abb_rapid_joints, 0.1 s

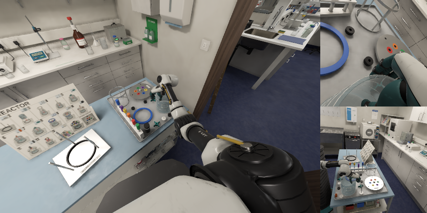R joints 39 12 66 36 -80 -46, 606 -256 77, 0 0 -100, 74 67 0, 41, tips 15 19 124, 21 75 125, 4 75 125, -12 76 122, -27 78 109. Torso joints 449. Base. Head -25 50. Camera 63 -37 688, 58 -27 -77, -42 -91 0
MoveAbsJ [38.9,11.8,66.4,36.1,-79.7,-45.8], vmax, fine, tool0;
g_MoveTo 40.9;
Set_thumb [15.2,19.1,124.1];
Set_index [21.0,75.1,125.5];
Set_middle [4.1,75.0,125.2];
Set_ring [-12.4,75.8,121.8];
Set_little [-27.4,77.6,109.0];
Set_torso [449.4];
Set_base [0.0,0.0,0.0];
Set_head [-25.0,49.9];

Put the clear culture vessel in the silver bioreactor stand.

MoveAbsJ [38.8,11.6,65.0,36.0,-78.4,-46.6], vmax, fine, tool0;
g_MoveTo 41.2;
Set_thumb [15.3,18.9,124.1];
Set_index [20.9,75.9,125.5];
Set_middle [4.0,75.2,125.4];
Set_ring [-12.5,75.6,121.7];
Set_little [-27.1,78.3,109.1];
Set_head [-24.9,49.9];
